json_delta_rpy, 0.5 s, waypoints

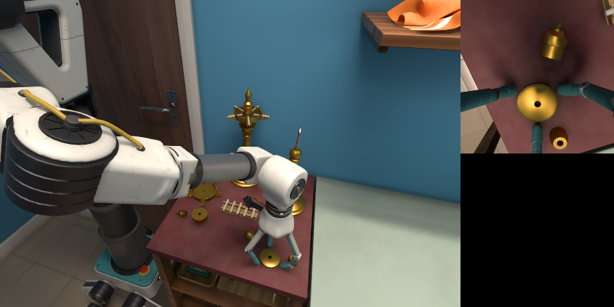R 612 -73 13, 0 0 -100, 77 64 0, 64, tips 0 -38 199, 33 19 199, -33 19 200. Camera 619 -445 638, -24 76 -60, 95 30 -1

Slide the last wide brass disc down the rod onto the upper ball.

{"arm": {"position": {"x": 0.0, "y": 0.2, "z": -3.2}, "rotation": {"roll": 0.0, "pitch": -0.1, "yaw": 0.1}, "grip": 0.31, "thumb": {"thumb_x": 0.0, "thumb_y": 4.0, "thumb_z": 0.0}, "index": {"index_x": -4.1, "index_y": -2.1, "index_z": -0.1}, "middle": {"middle_x": 4.1, "middle_y": -2.5, "middle_z": -0.6}}}
